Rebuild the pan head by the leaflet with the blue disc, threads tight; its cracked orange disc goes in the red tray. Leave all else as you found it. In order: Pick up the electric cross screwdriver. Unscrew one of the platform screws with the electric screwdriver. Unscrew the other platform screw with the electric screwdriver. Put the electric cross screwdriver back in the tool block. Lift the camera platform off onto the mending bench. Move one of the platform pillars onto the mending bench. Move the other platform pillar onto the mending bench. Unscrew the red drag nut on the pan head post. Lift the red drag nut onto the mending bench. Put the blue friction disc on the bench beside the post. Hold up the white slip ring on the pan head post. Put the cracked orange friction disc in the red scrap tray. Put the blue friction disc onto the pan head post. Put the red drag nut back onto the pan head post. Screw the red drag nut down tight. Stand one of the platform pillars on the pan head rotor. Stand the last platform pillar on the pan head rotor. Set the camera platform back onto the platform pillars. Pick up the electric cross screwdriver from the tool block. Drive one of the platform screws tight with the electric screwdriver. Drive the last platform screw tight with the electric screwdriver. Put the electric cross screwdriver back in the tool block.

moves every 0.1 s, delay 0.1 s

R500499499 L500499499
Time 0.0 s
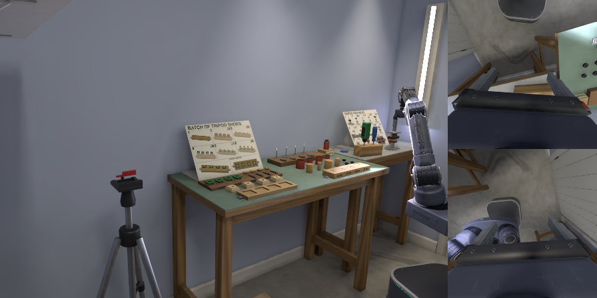C513 R864568758500600500597500525110e863536685 L778582764500600500403500475110e753543692

R500498499 L500498499
R500493499e500494500 L500493499e500494500
R500487498e500487499 L500487499e500486500
R500480498e500480499 L500480499e500480500
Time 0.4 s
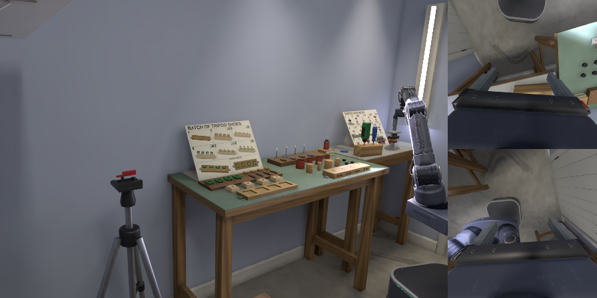C513 R864566758500600500597500525110e863534685 L778580764500600500403500475110e753540692

R500476499e500479501 L500476498e500479500
R500472499e501478503 L500472499e501478501
R500473499e501478502 L499473499e501478501
R499477499e500478501 L500477499e500479501
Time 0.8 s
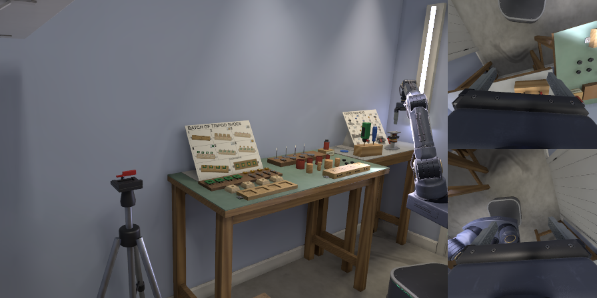C513 R864555758500600500597500525110e863525685 L778569764500600500403500475110e754531693

R499478499e500478500 L500478499e500479500
R500477498e500478500 L500477499e500478500
R500477498e500478500 L500478499e500478500
R500477499e500478500 L500477499e500478500
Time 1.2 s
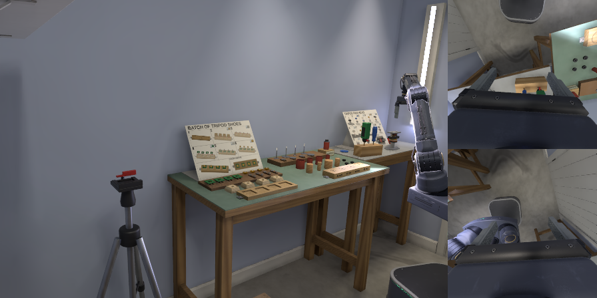C513 R864546758500600500597500525110e863515685 L778560764500600500403500475110e754522693

R499478499e500478500 L499478499e500478500
R500479499e500478500 L499478499e500478500
R500478498e500478500 L500478498e500478500
R500478498e500479500 L500478498e500479500
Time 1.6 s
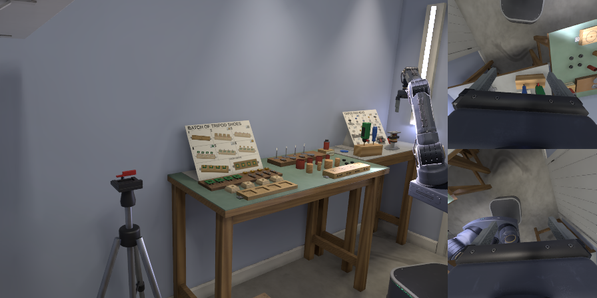C513 R864537758500600500597500525110e863506685 L778551764500600500403500475110e754513693

R500478499e500479500 L500478499e500479500
R500479499e500478500 L500478499e500478500
R500480499e500477499 L500481499e499477500
R500485498e499480498 L500486498e498479499
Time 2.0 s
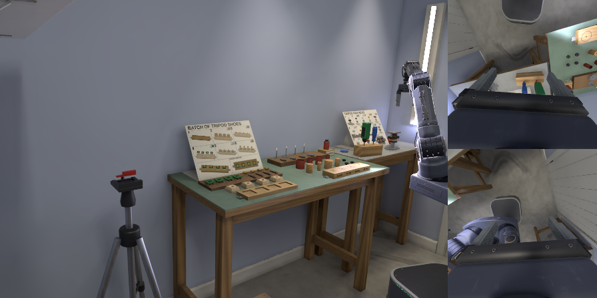C513 R864528758500600500597500525110e863497685 L778542764500600500403500475110e754504693

R499491498e499487498 L499491499e499487499
hold
R500499499
hold
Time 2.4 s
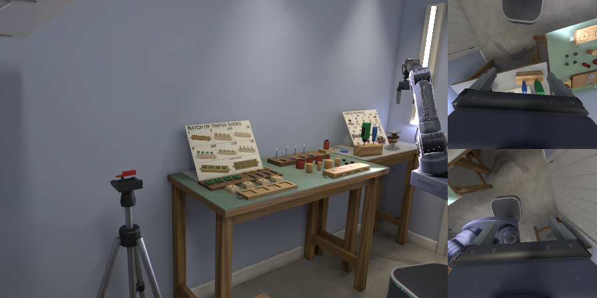C513 R864527758500600500597500525110e863494685 L778540764500600500403500475110e753500692

hold
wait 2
R500500499501498501500
R499501500502495502500
R499502501502492504500
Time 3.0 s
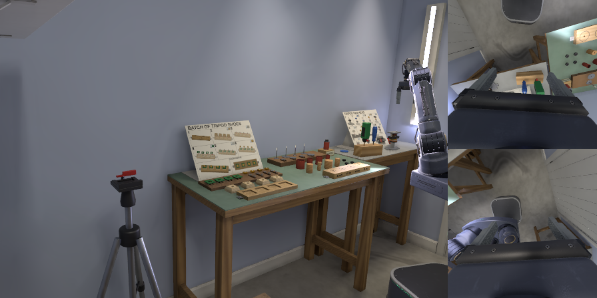C513 R864527759499600501596501527110e864494684 L778540764500600500403500475110e753500692

R499504503503489506500
R498506504504486507500
R496508505505483508500
R494510508505481509500
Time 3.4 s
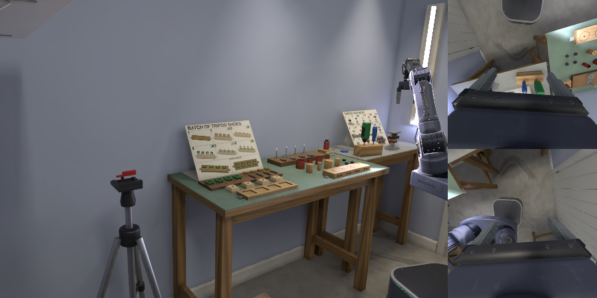C513 R863529760490599504590507543110e870495683 L778540764500600500403500475110e753500692

R492513510506479510500e524504503
R488516511507476511500e527505505
R485518512507475512500e525505508
R481520513507475512500e523506513 L500499498
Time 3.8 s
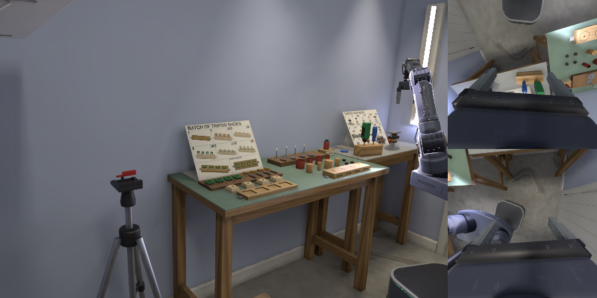C513 R860534764476597507574514566110e877496684 L778540764500600500403500475110e753500692

R477522513507475511500e520506516
R472525511507474510500e517506519
R469526510507475510500
R466527508507476509500
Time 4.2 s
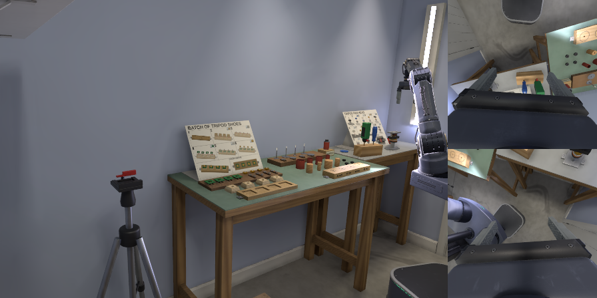C513 R850545771457590502538515591110e887499693 L778540764500600500403500475110e753500692

R465527506507477509500e506506523
R464527503507478507500e500504523
R464527500506479506500e497503523
R468525498505482505500e496503521
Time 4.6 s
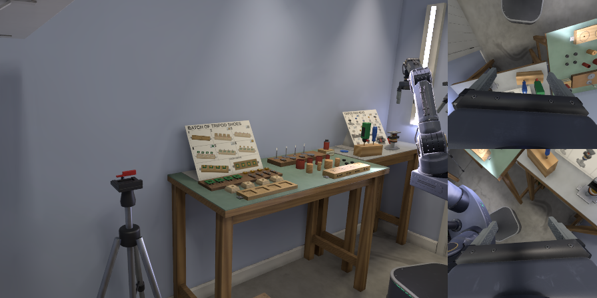C513 R837555773448585496508510599110e889501700 L778540764500600500403500475110e753500692

R472522497505485505500e495503518
R475519496504487503500e494502515
R479516495504489502500e494501513
R483512496503491502500e494501510
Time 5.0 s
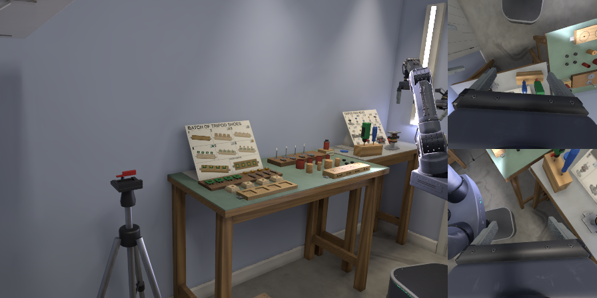C513 R824566772445582488482503598110e886502709 L778540764500600500403500475110e753500692

R489508497502495501500
R495504497501497500500
hold
hold
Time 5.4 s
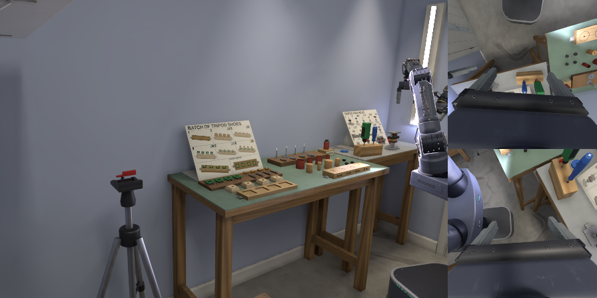C513 R820569771445582486475500597110e885502711 L778540764500600500403500475110e753500692

hold
hold
hold
R499498498
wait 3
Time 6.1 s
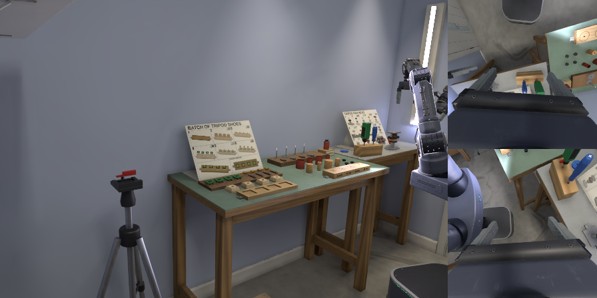C513 R820569771445582486475500597110e885502711 L778540764500600500403500475110e753500692

B501499500
B504495503
B510489507
B517482512
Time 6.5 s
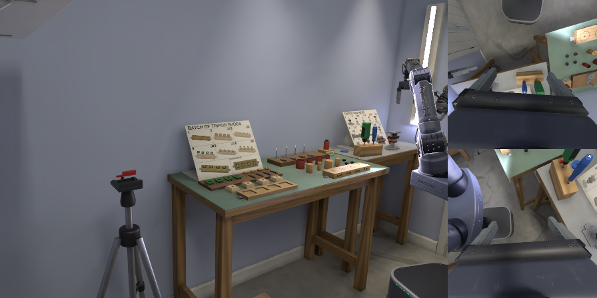C513 R820569773445582485474500597110e886502714 L778540766500600500403500475110e755500694

B524475515
B530469519
B536462523
B540458526
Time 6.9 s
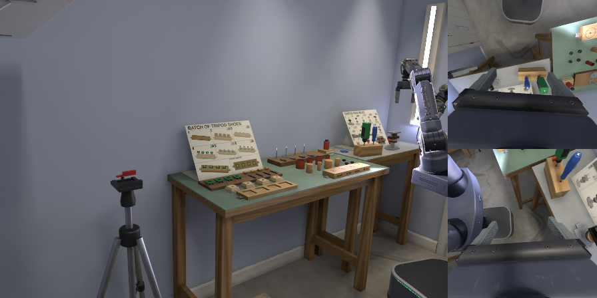C513 R823569788446582482469500595110e892502732 L782540779500600500405500469110e762501706

B544455529
B548451531
B549449532
B550448532
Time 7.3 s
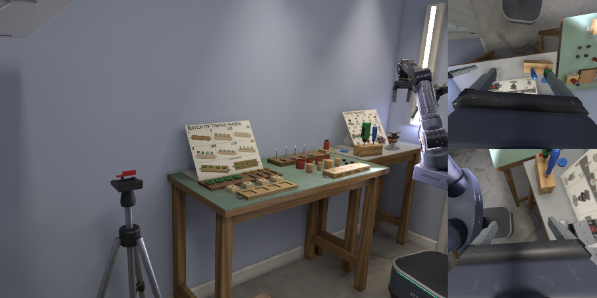C513 R826569809447582478462500593110e898502754 L785540797500600500407500462110e769500719

B550449532
B550449532
B548451531
B545453530
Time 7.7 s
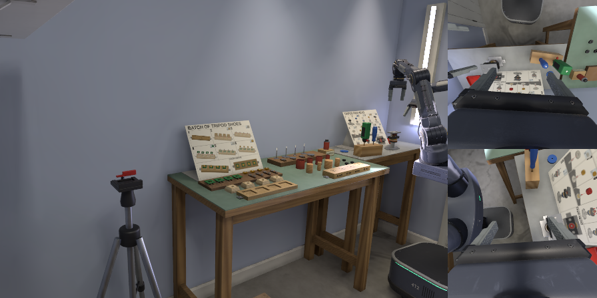C513 R827569838450582473453500588110e905502795 L788540822500600500412500453110e781500745

B542456528
B537462524
B531467520
B525474516
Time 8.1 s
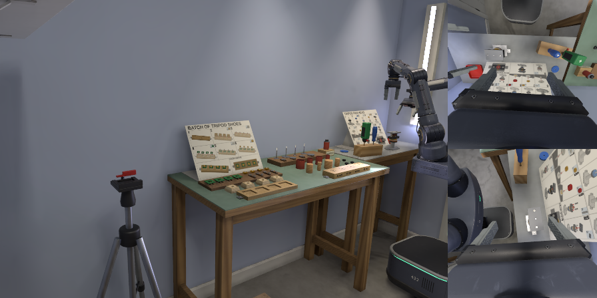C513 R826569858452582469447500584110e906502820 L788540839500600500415500447110e787500762

B519479513
B512487508
B506494504
hold
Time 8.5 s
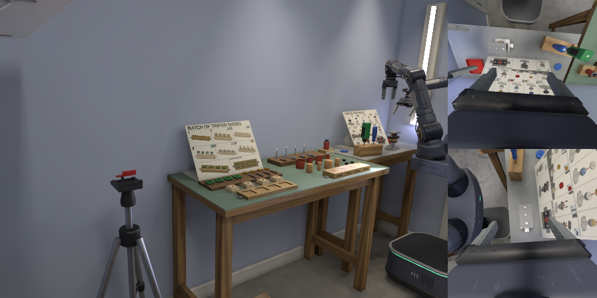C513 R825569865453582468444500583110e907502829 L788540845500600500417500445110e788500768

hold
hold
hold
hold
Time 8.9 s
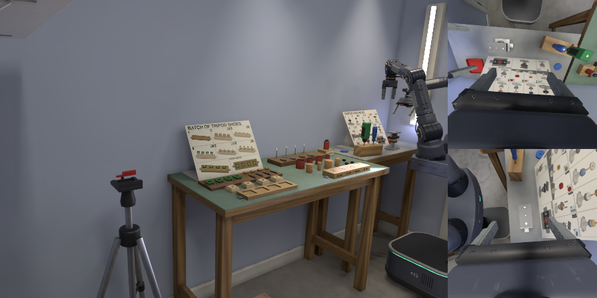C513 R825569865453582468444500583110e907502830 L788540845500600500417500445110e788500768

hold
hold
R506506506500500500476 L495503494500506500460
R512512513500499500500 L488507489500512500460
R514515516 L479512483500520500460
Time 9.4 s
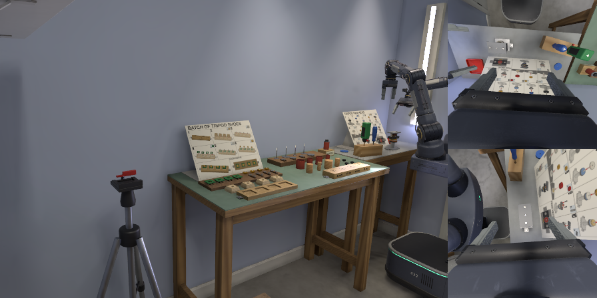C513 R826571867453582468444500583110e906503831 L787541843500600500414500449110e787500766

R512513513 L474516478500525500500
R507508506 L470519474500530500467
L469519473500531500500
R500499499 L468520473500532500500
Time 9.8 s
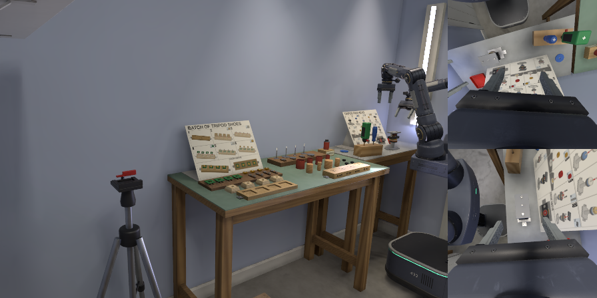C513 R830575872453582467444500583086e906504833 L777547836500600500402500479070e782499759

R500499499 L467520473500533500500
L467520473500533500500
L468520473500532500500
L468521473500533500500
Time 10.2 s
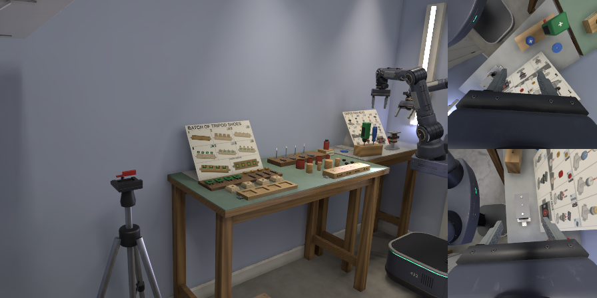C513 R830575872453582468444500583086e906504833 L762557824500600500405500530066e778499746

L468520474500533500500
L467520473500533500500
L468520473500532500500
L471519476500530500500
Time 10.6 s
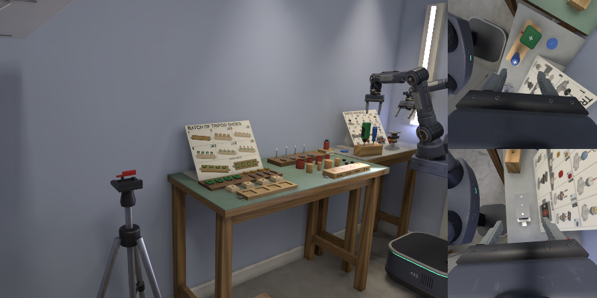C513 R830575872453582468444500583086e906504833 L750565815501600500424501566066e776499741

L474516479501527501500
L480512483501521501500
L488507488500513500500
L494503494500506500500
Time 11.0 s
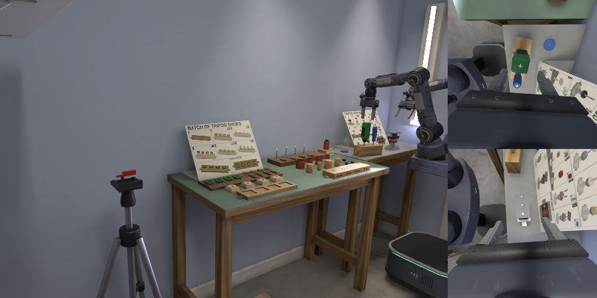C513 R830575872453582468444500583086e906504833 L739572806500600500456500590066e776500738

hold
hold
hold
hold
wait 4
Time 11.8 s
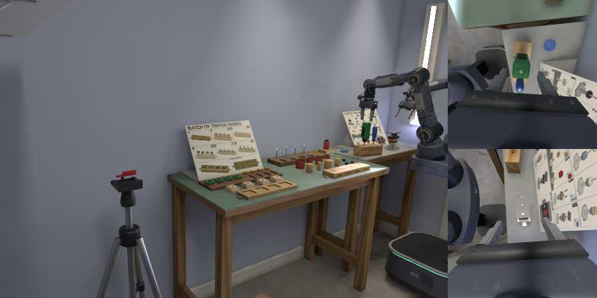C513 R830575872453582468444500583086e906504833 L738573805500600500459500591066e776500737

L501499499
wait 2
L503508498
L505518497
L504529497
L502535498
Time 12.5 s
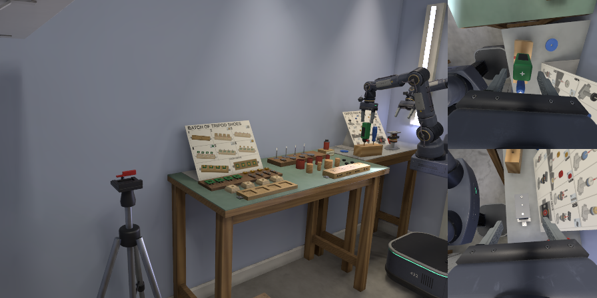C513 R830575872453582468444500583086e906504833 L739577804500600500459500591066e776500737

L500538499
L500535499
L501526499
L501517499
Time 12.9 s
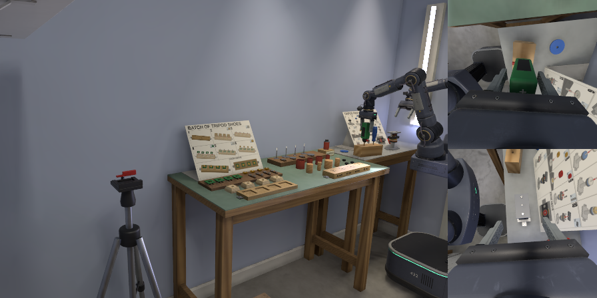C513 R830575872453582468444500583086e906504833 L739594804501600500459500591066e772501742

L501508499
hold
hold
hold
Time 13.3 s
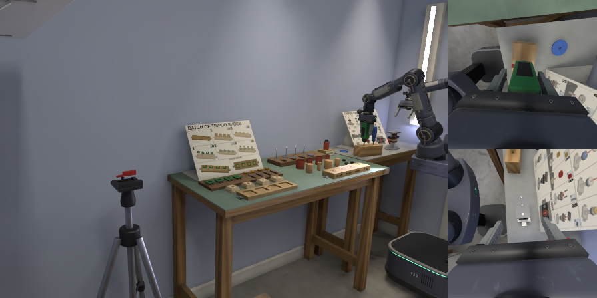C513 R830575872453582468444500583086e906504833 L739596804500600500459500591066e772501742

L500499500500500500464
hold
hold
hold
hold
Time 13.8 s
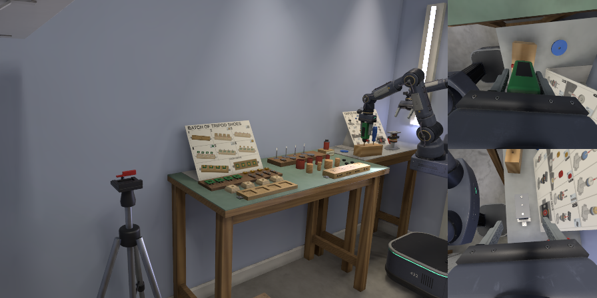C513 R830575872453582468444500583086e906504833 L739596804500600500459500591049e772501743

hold
hold
L501499498
L501494498
L501484498
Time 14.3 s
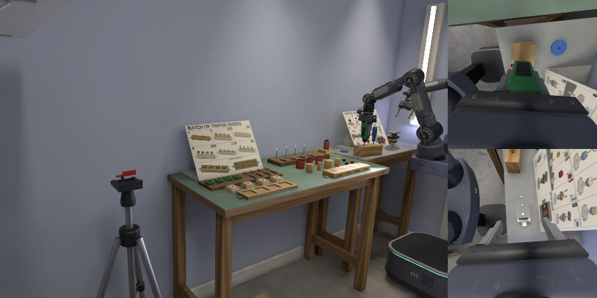C513 R830575872453582468444500583086e906504833 L739596804500600501459500591042e772501742

L501469499
L501456500
L503449504
L508451511
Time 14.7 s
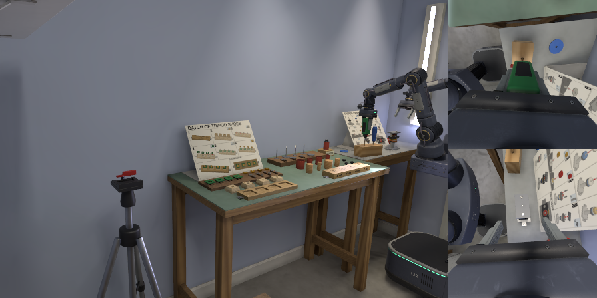C513 R830575872453582468444500583086e906504833 L739582804501600500459500591042e775500738

L517457522500499500500
L525465532500498500500
L531468540500497500500
L535470542500497500500
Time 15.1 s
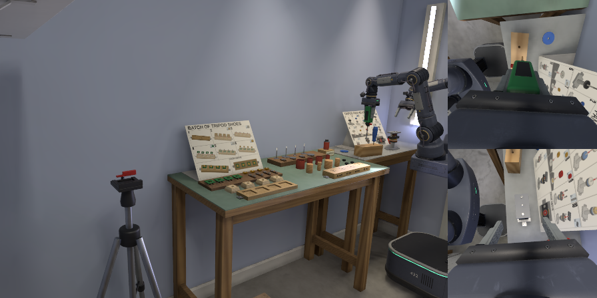C513 R830575872453582468444500583086e906504833 L747566815500600500457500590042e775500743

L538475541500497500500
L543480539500497500500
L547487536501497500500
L549493532501497500500
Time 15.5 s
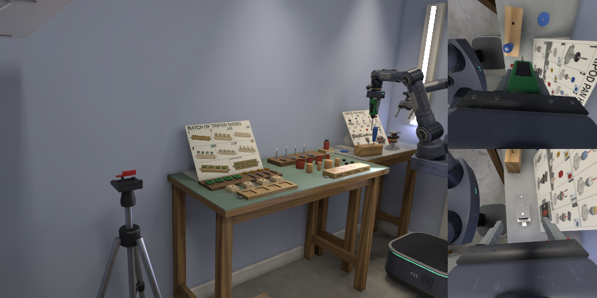C513 R830575872453582468444500583086e906504833 L763557832500600499453501588042e776501756

L552498530500497500500
L553501528500497500500
L553503527500497500500
L554503527501498500500
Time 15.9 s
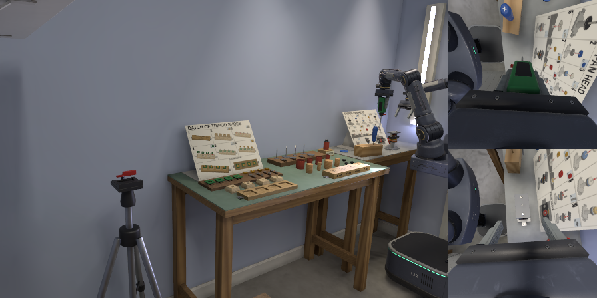C513 R830575872453582468444500583086e906504833 L781556843500600499449501586042e780502765

L554503528501498500500
L553503527501497500500
R496498497498500503500 L551503525500497500500e528510533
R490496493495500507500 L547502523500498499500e529511530
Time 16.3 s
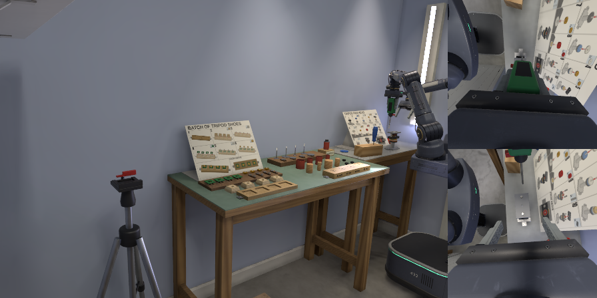C513 R830575872453582468444500583086e906504833 L804558855500600500446500584042e788505779

R482495488492500512500 L538502519501498499500e524511525
R475493484489500517500 L527501513
R475492485489500517500 L515500507501499500500
R481493488491500513500
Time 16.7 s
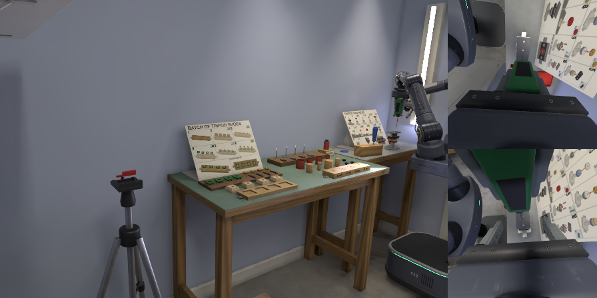C513 R824573868441570459443500582086e906505836 L820560864500600500444500583042e798509789

R489495492495500508500 L500499499500500500500
R495497495498500504500 L499498498
hold
L500498498
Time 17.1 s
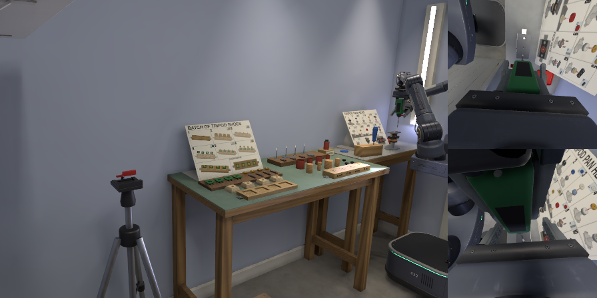C513 R818571865433557454443500582086e906506838 L822560865500600500443500582042e799510790

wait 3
R499500498 L499498497
hold
L499498498
hold
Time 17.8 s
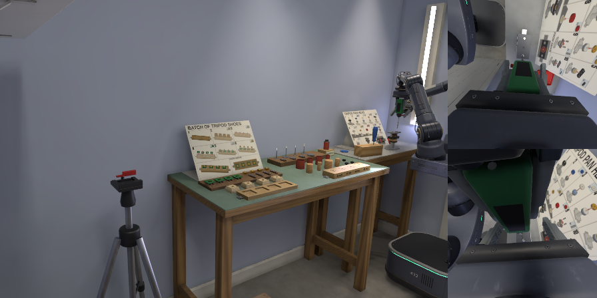C513 R818572865433558454443500582086e906506838 L821560865500600500443500582042e799509790

hold
R500499499500500500468
hold
hold
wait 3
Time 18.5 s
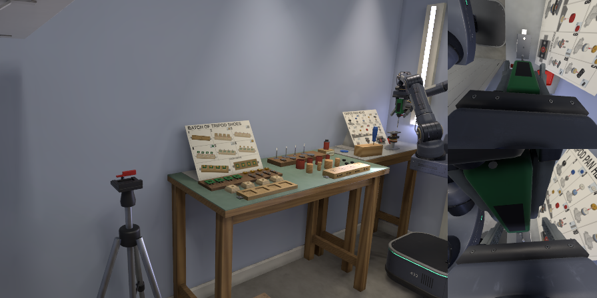C513 R818572865433557453443500582069e906506838 L821560865500600500443500582042e799510790

hold
hold
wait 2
R499508498500500500520
R500517498
